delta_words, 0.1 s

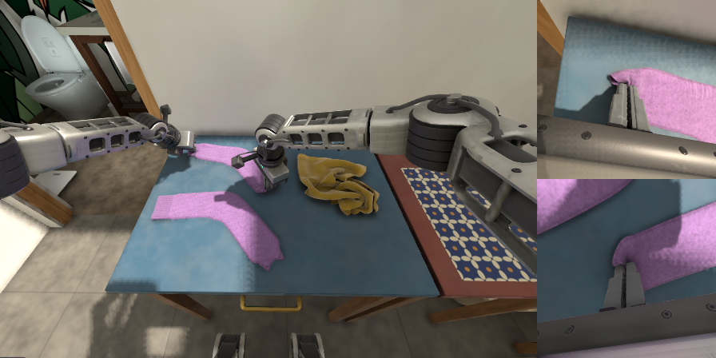R 0 482 379, -4 100 7, -49 -8 87, 2. L -272 479 545, 12 82 56, 99 -7 -11, 2. Base. Head 0 50. Camera 619, 0 77 64, 100 0 0

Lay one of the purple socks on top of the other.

R up 18 near 3 tipaway 0 close 1 L up 18 near 3 close 1 B500500500 E500500
